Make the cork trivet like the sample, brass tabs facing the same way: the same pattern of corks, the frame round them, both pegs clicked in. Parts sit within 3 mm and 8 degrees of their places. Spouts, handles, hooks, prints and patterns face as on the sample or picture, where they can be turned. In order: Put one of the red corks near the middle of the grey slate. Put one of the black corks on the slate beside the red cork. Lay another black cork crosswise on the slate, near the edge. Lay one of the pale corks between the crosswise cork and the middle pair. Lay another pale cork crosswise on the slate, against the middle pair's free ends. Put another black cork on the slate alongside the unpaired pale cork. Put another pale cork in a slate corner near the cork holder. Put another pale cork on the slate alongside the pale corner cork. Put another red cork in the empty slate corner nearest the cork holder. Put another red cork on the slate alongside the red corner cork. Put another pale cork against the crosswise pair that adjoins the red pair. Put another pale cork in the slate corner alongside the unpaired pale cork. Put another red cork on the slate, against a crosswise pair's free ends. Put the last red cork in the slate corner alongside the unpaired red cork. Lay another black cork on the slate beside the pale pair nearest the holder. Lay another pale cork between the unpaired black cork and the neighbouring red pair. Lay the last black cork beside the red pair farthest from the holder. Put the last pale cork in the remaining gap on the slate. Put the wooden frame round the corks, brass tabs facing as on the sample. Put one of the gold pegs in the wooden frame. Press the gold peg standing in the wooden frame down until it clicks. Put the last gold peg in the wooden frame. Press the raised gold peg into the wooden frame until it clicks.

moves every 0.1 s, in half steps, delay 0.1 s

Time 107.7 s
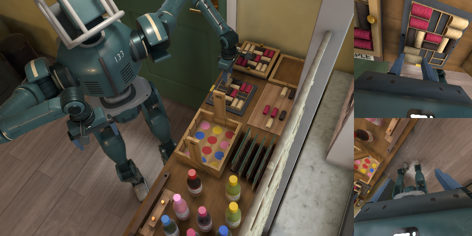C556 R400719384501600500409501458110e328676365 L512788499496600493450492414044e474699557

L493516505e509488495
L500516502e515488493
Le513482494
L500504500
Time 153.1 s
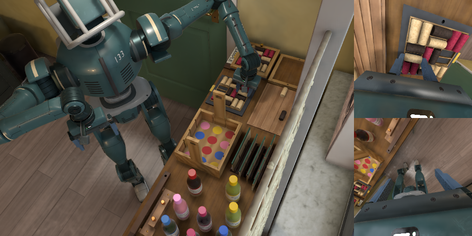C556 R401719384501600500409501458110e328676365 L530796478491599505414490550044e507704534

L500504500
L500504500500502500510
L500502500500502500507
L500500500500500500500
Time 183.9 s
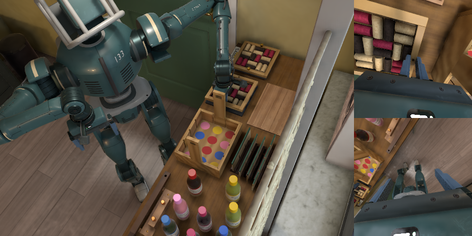C556 R401719384501600500409501458110e328676365 L507793465501600494450495414015e507703534

L502506498
L502506498
L500506498
L498506498502500502500
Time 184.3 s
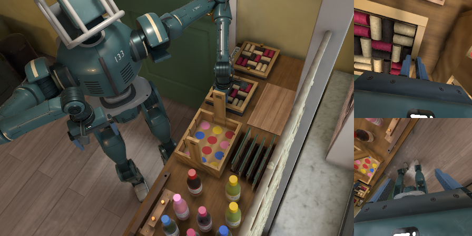C556 R401719384501600500409501458110e328676365 L507795464501600494450495414015e508703533

L498504500504500503500
L500504500504500503500
L500502500502500502500
L500502500502500502500
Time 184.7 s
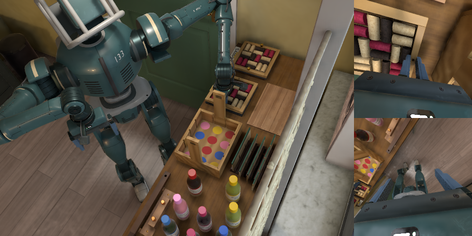C556 R401719384501600500409501458110e328676365 L507796464498600496450496414015e510704532

L500502500500500502510
L500500500500500500505
hold
L502498502
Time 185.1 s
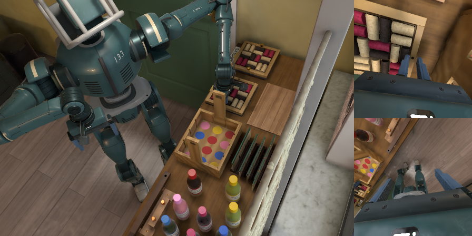C556 R400719384501600500409501458110e328676365 L507795464498600496450496414019e510704531

L500490500
L500478498
L504468499500500500505
L518470501
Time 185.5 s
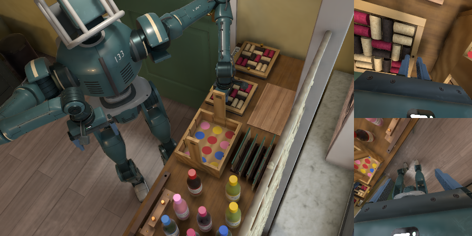C556 R400719384501600500409501458110e328676365 L507791464498600496450496414024e508703533

L534480502
L561490500
L583498502502500500500
L597500503e512508488
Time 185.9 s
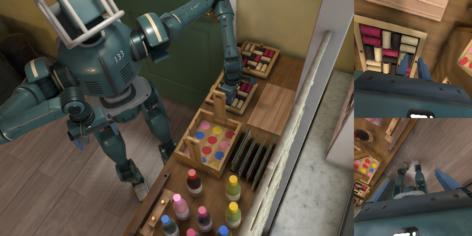C556 R400719384501600500409501458110e328676365 L520788465498600497450496414025e508703534

L603500504502498498500e515508482
L605500504e516506476
L605500504e520504469
L605500504e523506463
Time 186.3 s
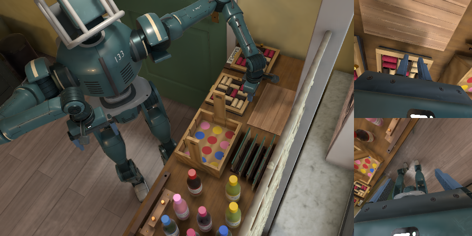C556 R400719384501600500409501458110e328676365 L540788466498600498451497413025e510704530

L603500504
L603500504502498498500
L605500504
L605500504
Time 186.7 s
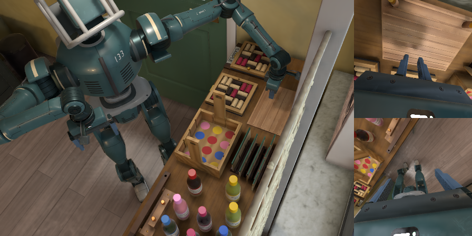C556 R400719384501600500409501458110e328676365 L566788467498600499451498413025e518705517

L603500504501500496500
L597502504503498496500
L584502504
L560502502
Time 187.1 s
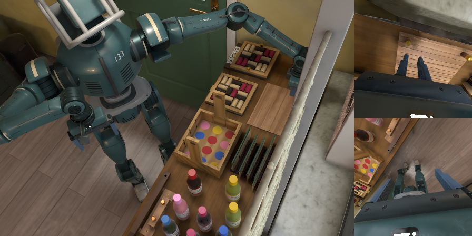C556 R401719384501600500409501458110e328676365 L587788468499600499452499412025e524708499

L536502502
L516508503
L506512501500500498500
L502510500
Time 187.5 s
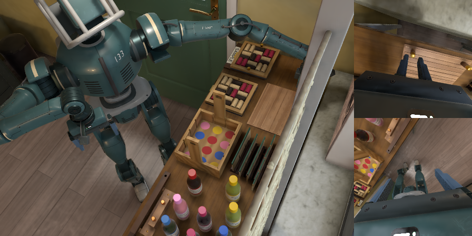C556 R400719384501600500409501458110e328676365 L592790469499600500452499412025e525711492

L500506500
hold
hold
L500500500
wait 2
L500504500
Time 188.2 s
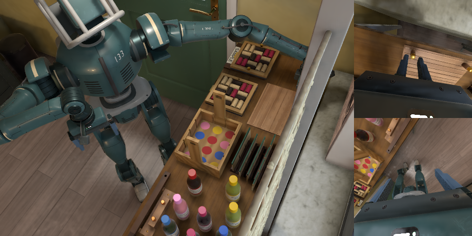C556 R401719384501600500409501458110e328676365 L592791468500600500452500412025e525712492

L502510500
L502514500
L502516500
L500514500
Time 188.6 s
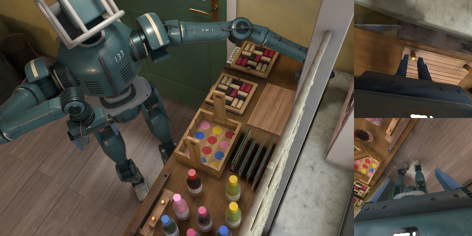C556 R401719384501600500409501458110e328676365 L592793469500600500452499412025e525714490

L500510500
L500506500
hold
hold
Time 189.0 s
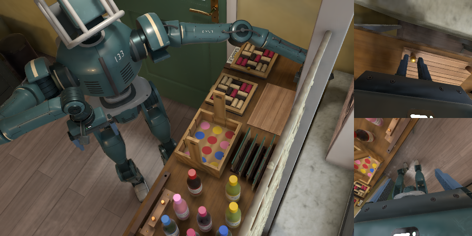C556 R401719384501600500409501458110e328676365 L592795468500600500452500412025e525715489

L500500500500500500476
hold
hold
hold
hold
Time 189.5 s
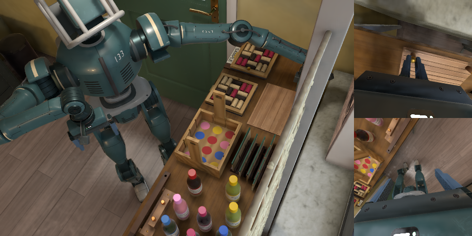C556 R401719384501600500409501458110e328676365 L592795468500600500452499412012e525715489

L500496500
L500488500e499482504
L500472500e500472512
L498460502e502474523
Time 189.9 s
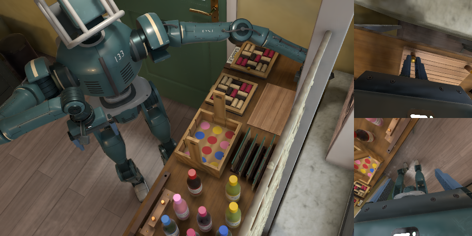C556 R401719384501600500409501458110e328676365 L592792468500600499452499412012e525711490

L491458507
L480462511
L460476521
L437490534
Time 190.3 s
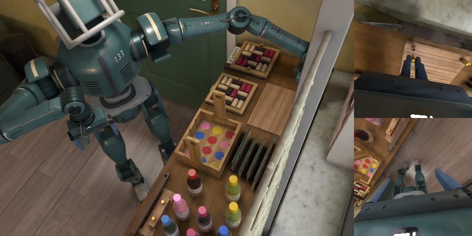C556 R401719384501600500409501458110e328676365 L589784470500600500452500412012e524707498

L420496543500502500500
L407498547
L402500548
L404500548
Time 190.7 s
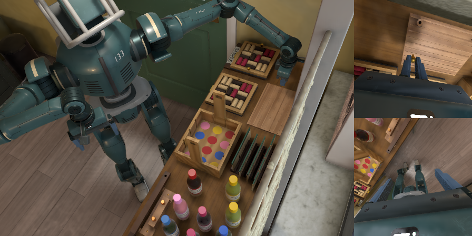C556 R401719384501600500409501458110e328676365 L568784481501600500451500413012e513705527

L405500546
L402502548501502504500e437498572
L402500550e434498568
L406500549500502502500e428494563
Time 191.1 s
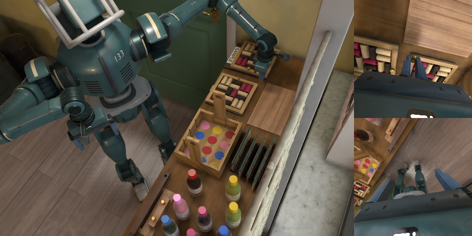C556 R401719384501600500409501458110e328676365 L546784491500600500451500413012e498705543

L413500544
L422502539500502502500
L444510529
L469518517
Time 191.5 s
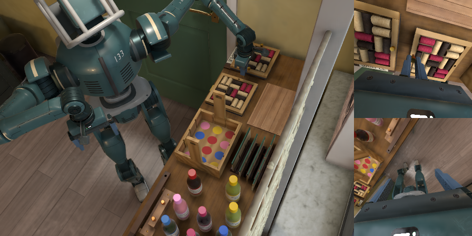C556 R400719384501600500409501458110e328676365 L531784499500600500450500414012e487702552

L486522508
L495522503
L500514502
L502506500
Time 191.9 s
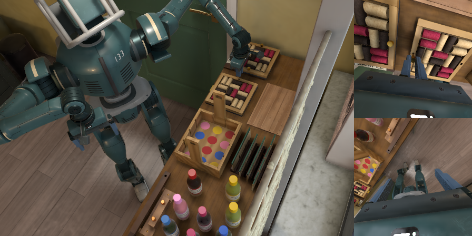C556 R401719384501600500409501458110e328676365 L528789500500600500449500414012e484702553

hold
hold
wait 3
L498504500
L498510500
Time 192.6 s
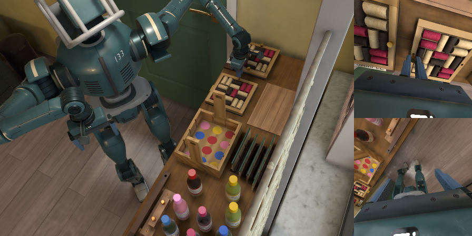C556 R401719384501600500409501458110e328676365 L528789500500600500450499414012e485702553

L500510498e502510500
L500508498
L500508502
L500510502
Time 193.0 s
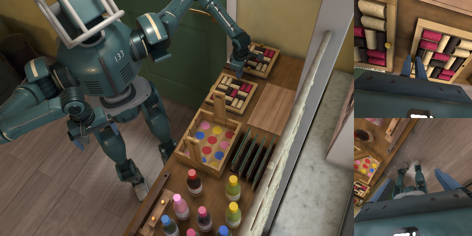C556 R401719384501600500409501458110e328676365 L528792500500600500450499414012e485703552

L500514500
L500516500
L500514500
L500510500
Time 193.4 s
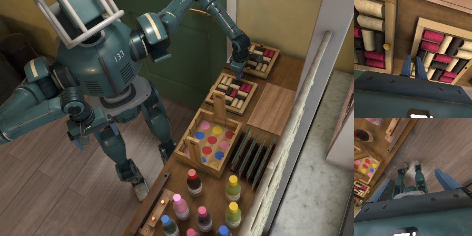C556 R400719384501600500409501458110e328676365 L528794500500600499450499414012e486704552

L500506500
L500506500500500500510
L500506500500500500505
hold
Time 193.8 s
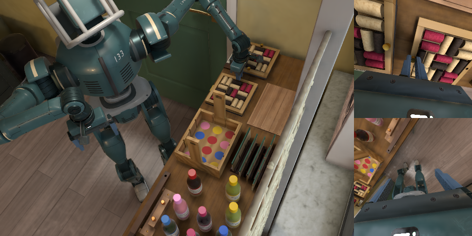C556 R400719384501600500409501458110e328676365 L528795500500600500450500414017e487704552

hold
hold
L500494500
L500488500
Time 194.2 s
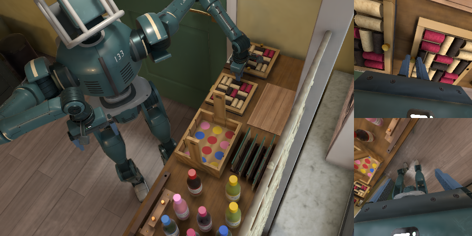C556 R400719384501600500409501458110e328676365 L528795500500600500450500414017e486704552

L498486500
L498486500
L500492500
L500496500
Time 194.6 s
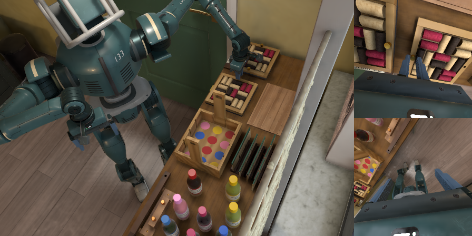C556 R400719384501600500409501458110e328676365 L528792500500600500449500414017e486703552

hold
hold
L500500500500500500483
hold
hold
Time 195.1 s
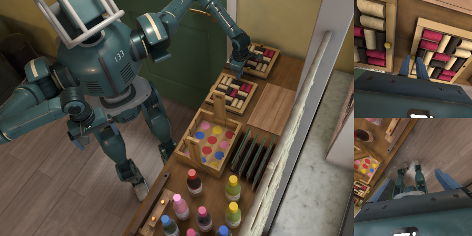C556 R401719384501600500409501458110e328676365 L528792500500600500449500414017e485703552

hold
hold
L500504500
L500508500
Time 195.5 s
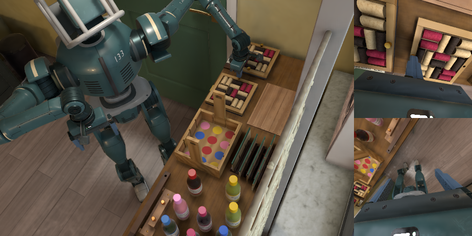C556 R401719384501600500409501458110e328676365 L528792500500600500449500414000e485703552

L500510500
L500512502
L500518502
L500520502
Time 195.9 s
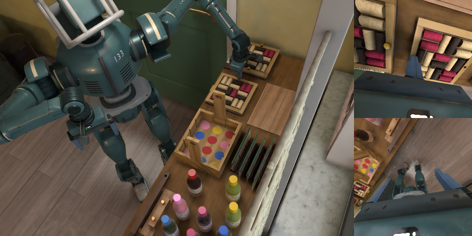C556 R400719384501600500409501458110e328676365 L528793500500600500449500414000e486703552

L500520502
L500520502e505512495
L500522502
L500524502
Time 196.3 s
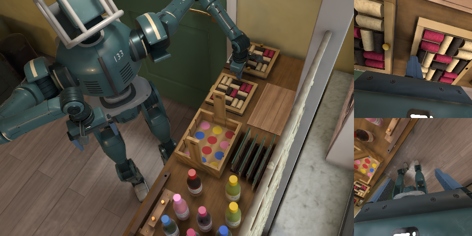C556 R400719384501600500409501458110e328676365 L528794500500600500450500414000e486704552

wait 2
L500518502
L500512502
L500506500
L500500500
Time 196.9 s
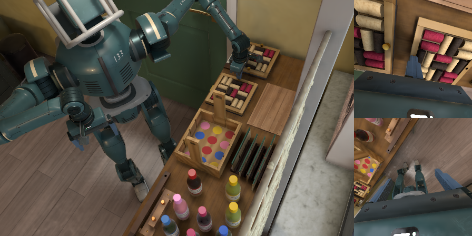C556 R400719384501600500409501458110e328676365 L528794500500600500450500414000e486704552

L500498500
L500496500500500500518
hold
hold
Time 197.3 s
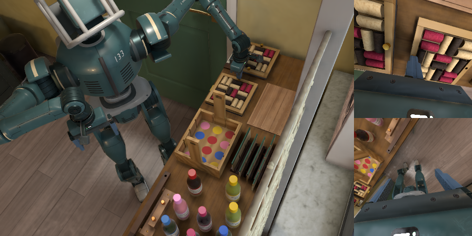C556 R400719384501600500409501458110e328676365 L528794500500600500450500414003e486704552

hold
hold
hold
hold
L500504500
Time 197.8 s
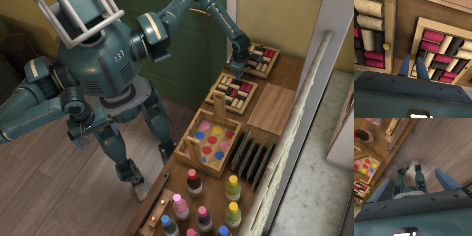C556 R401719384501600500409501458110e328676365 L528794500500600500450500414018e486704552

L500508500
L500508500
L500506500
L500504500
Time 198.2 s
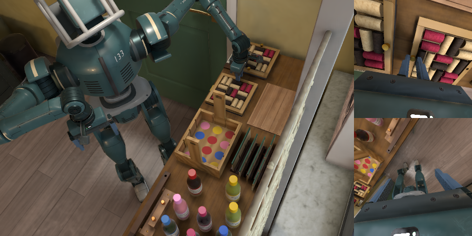C556 R401719384501600500409501458110e328676365 L528795500500600500450500414018e487704551

hold
L500502500
L500502500500500500482
hold
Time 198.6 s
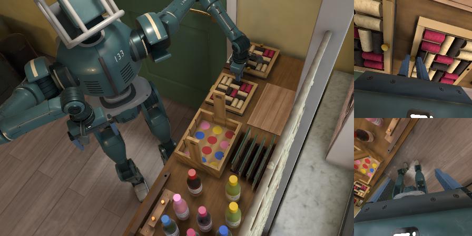C556 R401719384501600500409501458110e328676365 L528796500500600500450500414018e487704551

hold
hold
hold
L500498500
L500496498
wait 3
L500498500
L500498500500502498510
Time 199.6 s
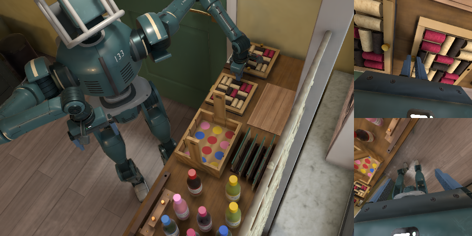C556 R401719384501600500409501458110e328676365 L528796500500600500450500414012e487704551

L500498500500500498506
L500500500500500500500
hold
L498500500
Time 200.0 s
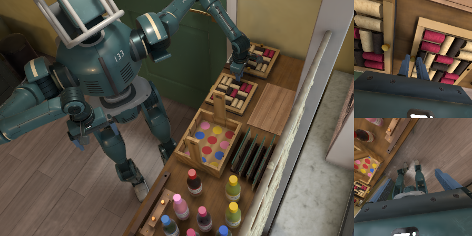C556 R401719384501600500409501458110e328676365 L528796500500600500449500414018e487704551

L498496500
L500490500
L500478500e491500507
L503468496500500500507e488502508
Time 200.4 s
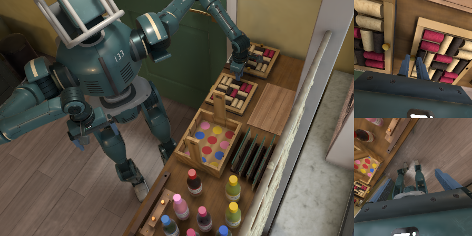C556 R401719384501600500409501458110e328676365 L528793500500600500449500414018e486703552

L509472485e502502500
L515482470e525502486
L527492448500498500500e546506469
L538500431e565512452
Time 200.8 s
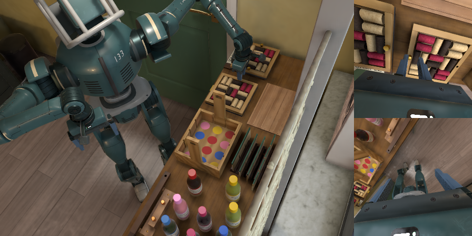C556 R400719384501600500409501458110e328676365 L531788493500600500450500414025e490704549

L547502417e573510442
L548502411e572510433
L551500407500498500500e570508425
L550502409
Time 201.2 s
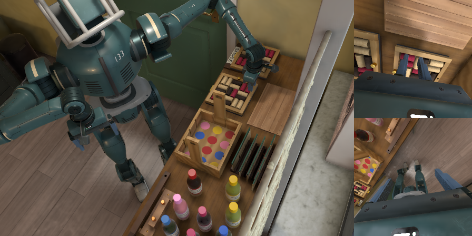C556 R401719384501600500409501458110e328676365 L541789477500600500450500413025e503706539

L550502409
L548502409
L550500409
L550500409
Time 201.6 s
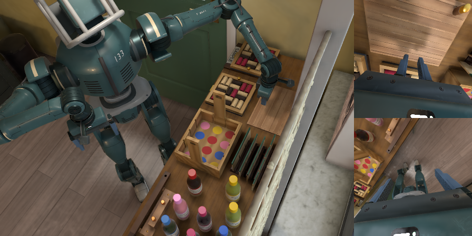C556 R401719384501600500409501458110e328676365 L552788457499600501451500413025e517706520

L550500409498498498500
L548500409
L543502418
L537502429e507502414
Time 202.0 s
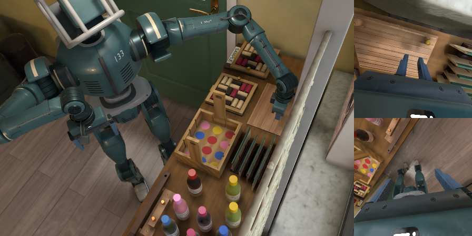C556 R401719384501600500409501458110e328676365 L564788437500600500451500413025e524706498

L527500452
L517500471
L508508489
L502512498
